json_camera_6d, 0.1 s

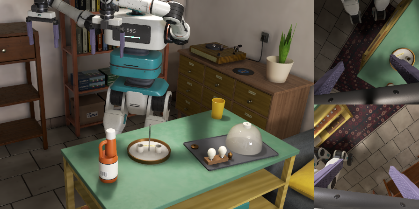R -580 -312 1903, -5 91 42, -97 -14 19, 128. L -233 -242 1742, -5 91 42, 97 14 -19, 128. Base. Camera 914, 5 -91 -42
{"right": {"position": [-0.580, -0.312, 1.903], "rotation": [-0.232, 0.399, -0.887, -0.971, -0.142, 0.190], "gripper": 0.128}, "left": {"position": [-0.233, -0.242, 1.742], "rotation": [0.232, -0.399, 0.887, 0.971, 0.143, -0.190], "gripper": 0.128}, "base": [0.000, 0.000, 0.000]}

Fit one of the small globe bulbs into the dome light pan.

{"right": {"position": [-0.579, -0.313, 1.904], "rotation": [-0.232, 0.395, -0.889, -0.971, -0.142, 0.190], "gripper": 0.128}, "left": {"position": [-0.233, -0.243, 1.743], "rotation": [0.232, -0.396, 0.888, 0.971, 0.143, -0.190], "gripper": 0.128}, "base": [0.013, 0.000, 0.007]}
